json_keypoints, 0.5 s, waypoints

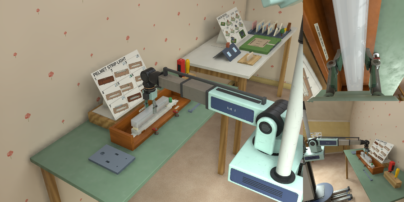R 781 -112 97, 0 0 -100, -100 0 0, 45. Base. Camera -223 1178 1107, 53 -68 -50, -81 -59 -5
{"arm": {"points": [780.5, -111.6, 216.7, 813.2, -111.7, 96.8, 748.3, -111.6, 96.6]}, "base": [0.0, 0.0, 0.000]}

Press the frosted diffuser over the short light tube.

{"arm": {"points": [780.5, -111.6, 202.7, 808.4, -111.6, 82.7, 753.0, -111.6, 82.6]}, "base": [-0.2, 0.0, 0.000]}
